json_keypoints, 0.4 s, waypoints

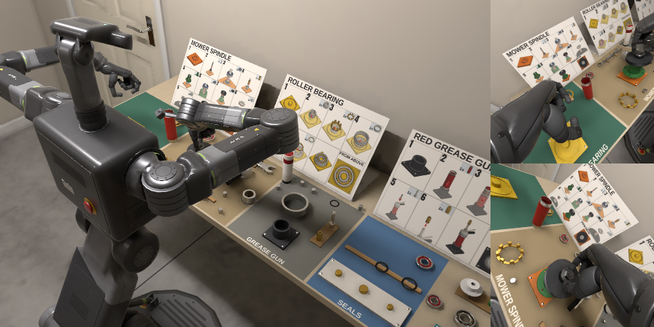R 371 81 149, 0 0 -100, 85 53 0, 14, tips 15 26 125, 16 68 126, 6 43 74, -10 40 66, -21 39 59. L 347 433 201, -11 -32 -94, -94 34 -1, 18, tips 17 -24 106, 17 -70 107, 6 -43 74, -10 -41 66, -21 -39 60. Base. Camera -384 -811 1054, 56 51 -65, 67 -74 0
{"right": {"points": [370.6, 81.8, 269.4, 356.5, 72.4, 149.4, 385.4, 90.4, 149.5], "thumb": [14.7, 26.2, 124.6], "index": [15.6, 67.6, 125.8], "middle": [6.3, 42.9, 73.6], "ring": [-9.6, 40.4, 65.6], "little": [-21.4, 38.8, 59.3]}, "left": {"points": [359.9, 472.3, 313.6, 329.0, 439.6, 200.8, 364.4, 427.0, 201.0], "thumb": [16.5, -24.0, 106.0], "index": [17.1, -70.0, 107.4], "middle": [6.3, -43.3, 74.2], "ring": [-9.9, -40.5, 66.3], "little": [-20.9, -39.3, 59.7]}, "base": [0.0, 0.0, 0.000]}

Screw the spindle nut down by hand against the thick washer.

{"right": {"points": [371.7, 80.9, 269.9, 366.5, 69.8, 149.9, 376.7, 92.4, 150.0], "thumb": [14.7, 32.2, 124.6], "index": [15.3, 59.6, 125.9], "middle": [6.3, 43.5, 74.2], "ring": [-9.6, 40.5, 65.5], "little": [-20.9, 39.1, 59.4]}, "left": {"points": [359.8, 472.3, 313.5, 329.1, 439.7, 200.7, 364.3, 427.1, 200.9], "thumb": [16.6, -24.7, 106.0], "index": [16.8, -69.9, 107.2], "middle": [6.3, -43.3, 73.6], "ring": [-9.9, -40.5, 65.8], "little": [-21.4, -39.1, 58.9]}, "base": [-0.2, -0.1, 0.000]}
